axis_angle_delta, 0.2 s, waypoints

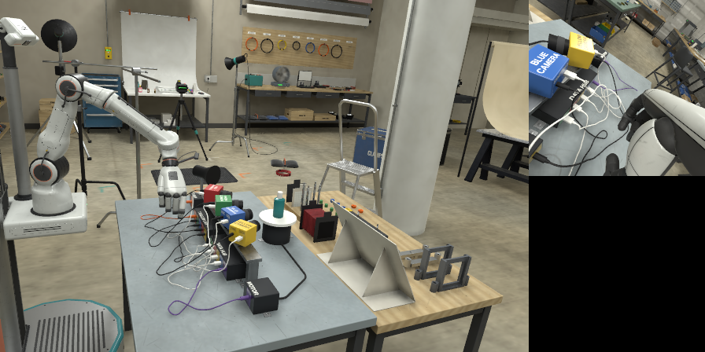R 528 -288 167, 4 8 -100, -8 -99 -9, 30, tips 23 31 157, 23 102 158, 9 61 106, -14 57 93, -30 55 85. Base. Camera 221 -1754 836, 40 86 -31, 92 -39 8

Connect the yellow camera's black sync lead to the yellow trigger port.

position: -1.7 -1.5 2.9; rotation: -0.90 0.43 0.01 4.0; gripper: 3.0; thumb: 0.0 0.0 0.0; index: 0.0 0.0 0.0; middle: 0.0 0.0 -0.1; ring: 0.0 0.0 0.0; little: 0.0 0.0 0.0
base: 0.0 0.0 0.0
